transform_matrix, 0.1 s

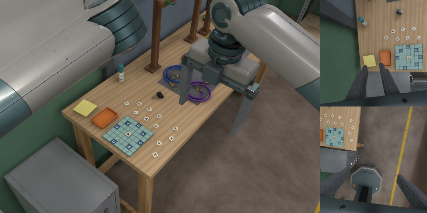R 564 -53 486, 0 0 -100, 0 -100 0, 128. L 683 448 295, 9 20 -98, 8 -98 -19, 32. Camera 120 -224 989, 56 39 -73, 62 -78 6
right matrix: 1.000 -0.001 -0.001 0.564 -0.001 -1.000 0.001 -0.053 -0.001 -0.001 -1.000 0.486; gripper: 0.128
left matrix: 0.993 0.080 0.088 0.683 0.061 -0.979 0.197 0.448 0.102 -0.190 -0.976 0.295; gripper: 0.032

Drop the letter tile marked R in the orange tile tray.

right matrix: 1.000 -0.001 -0.001 0.563 -0.001 -1.000 -0.001 -0.057 -0.001 0.001 -1.000 0.487
left matrix: 0.993 0.064 0.097 0.693 0.047 -0.984 0.169 0.417 0.107 -0.164 -0.981 0.237
